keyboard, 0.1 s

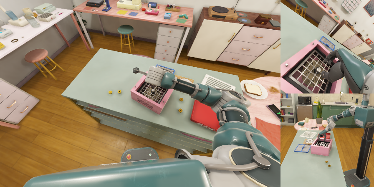R 90 521 392, -1 100 1, 42 0 91, 32, tips 15 23 124, 24 71 126, 6 71 125, -10 41 66, -22 39 59. Base. Head -5 58. Camera 666, 0 85 53, 100 0 0

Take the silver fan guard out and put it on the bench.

> f2 x1
